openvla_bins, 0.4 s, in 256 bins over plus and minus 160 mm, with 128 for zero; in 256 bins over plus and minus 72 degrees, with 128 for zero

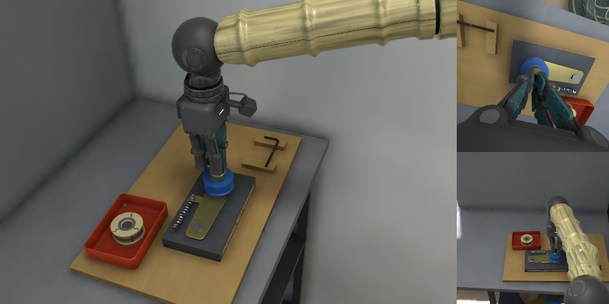R -32 17 842, 4 77 64, -42 59 -69, 8. Camera 660, -5 -77 -64

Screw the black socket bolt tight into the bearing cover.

135 125 132 132 193 183 0
